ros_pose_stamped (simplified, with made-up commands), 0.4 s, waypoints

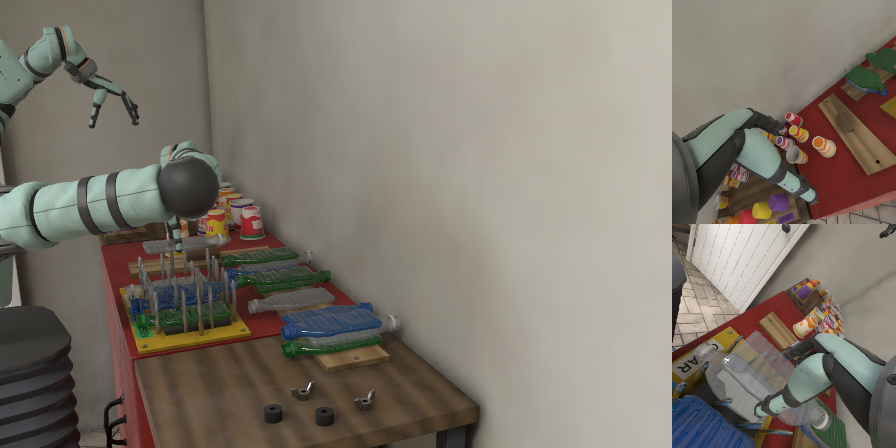R 418 -49 119, 0 0 -100, 20 98 0, 48, tips 12 -2 105, 12 81 106, 5 38 52. L 398 250 341, 0 0 -100, -100 0 0, 81, tips 13 10 103, 18 -89 104, 3 -90 105. Base. Camera -54 -1397 506, 52 82 -25, 84 -54 -2
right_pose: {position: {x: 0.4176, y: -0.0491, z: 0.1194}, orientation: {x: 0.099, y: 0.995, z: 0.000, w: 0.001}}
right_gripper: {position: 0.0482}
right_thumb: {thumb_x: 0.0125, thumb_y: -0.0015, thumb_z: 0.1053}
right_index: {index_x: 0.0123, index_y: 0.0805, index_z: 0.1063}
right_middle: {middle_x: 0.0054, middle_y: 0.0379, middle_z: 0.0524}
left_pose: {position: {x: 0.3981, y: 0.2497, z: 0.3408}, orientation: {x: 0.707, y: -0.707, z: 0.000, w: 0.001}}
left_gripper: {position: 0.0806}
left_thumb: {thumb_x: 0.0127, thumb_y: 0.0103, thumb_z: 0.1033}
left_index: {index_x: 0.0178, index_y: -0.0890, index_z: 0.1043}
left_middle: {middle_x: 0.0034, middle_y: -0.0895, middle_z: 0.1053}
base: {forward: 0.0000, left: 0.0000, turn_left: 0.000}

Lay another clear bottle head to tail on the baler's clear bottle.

right_pose: {position: {x: 0.4173, y: -0.0479, z: 0.0744}, orientation: {x: 0.099, y: 0.995, z: 0.000, w: 0.000}}
right_gripper: {position: 0.0326}
right_thumb: {thumb_x: 0.0126, thumb_y: 0.0042, thumb_z: 0.1062}
right_index: {index_x: 0.0123, index_y: 0.0749, index_z: 0.1079}
right_middle: {middle_x: 0.0054, middle_y: 0.0374, middle_z: 0.0530}
left_pose: {position: {x: 0.3981, y: 0.2496, z: 0.3408}, orientation: {x: 0.707, y: -0.707, z: 0.001, w: 0.002}}
base: {forward: 0.0000, left: -0.0002, turn_left: 0.000}
